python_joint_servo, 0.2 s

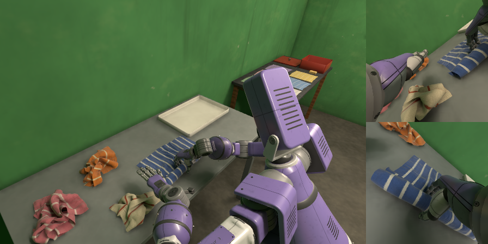R joints 80 15 -59 109 20 -101 60, 519 19 862, 0 0 -100, 100 4 0, 54, tips 15 12 124, 21 81 125, 4 81 125, -12 81 122. L joints 101 85 -89 139 15 -46 77, 486 245 922, 41 -7 -91, -90 15 -42, 29, tips 55 -104 74, 27 -143 97, 5 -153 102, -17 -145 97. Torso joints 371. Base. Camera 5 653 1702, 53 -64 -56, -75 -66 5
right.servo_j([1.401, 0.264, -1.025, 1.899, 0.341, -1.756, 1.051])
right.gripper.move(0.054)
right.move_thumb(0.015, 0.012, 0.124)
right.move_index(0.021, 0.081, 0.125)
right.move_middle(0.004, 0.081, 0.125)
right.move_ring(-0.012, 0.081, 0.122)
left.servo_j([1.767, 1.492, -1.548, 2.419, 0.254, -0.795, 1.336])
left.gripper.move(0.029)
left.move_thumb(0.055, -0.104, 0.074)
left.move_index(0.027, -0.143, 0.097)
left.move_middle(0.005, -0.153, 0.102)
left.move_ring(-0.017, -0.145, 0.097)
torso.move(0.371)
base.move(0.000, 0.000, 0.000)

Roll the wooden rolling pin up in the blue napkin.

right.servo_j([1.403, 0.264, -1.021, 1.906, 0.345, -1.765, 1.050])
left.move_index(0.027, -0.143, 0.098)
left.move_ring(-0.017, -0.144, 0.097)
